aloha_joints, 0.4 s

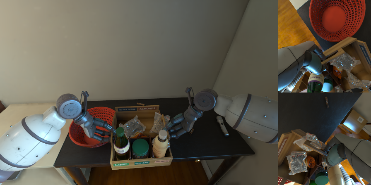R joints 79 51 -80 111 93 -72 132, 573 -65 1003, -21 85 -48, 9 -47 -88, 4, tips 21 53 151, 29 75 154, 6 78 154. L joints 25 49 -14 126 72 -94 145, 518 197 1007, 19 -86 -47, 11 -46 88, 6, tips 21 -49 152, 29 -74 153, 5 -76 153. Torso joints 546. Base. Head 8 36. Camera 146 13 1541, 80 11 -59, 14 -99 0
[0.432, 0.847, -0.248, 2.203, 1.259, -1.646, 2.537, 0.05, 0.021, -0.049, 0.152, 0.029, -0.074, 0.153, 0.005, -0.076, 0.153, 1.383, 0.893, -1.392, 1.932, 1.622, -1.250, 2.310, 0.03, 0.021, 0.053, 0.151, 0.029, 0.075, 0.154, 0.006, 0.078, 0.154, 0.546, 0.000, 0.000, 0.000, 0.141, 0.627]

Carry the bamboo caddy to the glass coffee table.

[0.426, 0.854, -0.236, 2.205, 1.271, -1.646, 2.537, 0.00, 0.024, -0.072, 0.143, 0.029, -0.054, 0.145, 0.006, -0.062, 0.147, 1.383, 0.902, -1.386, 1.930, 1.635, -1.250, 2.305, 0.00, 0.026, 0.079, 0.139, 0.029, 0.054, 0.145, 0.006, 0.065, 0.149, 0.547, -0.006, 0.000, 0.008, 0.141, 0.627]
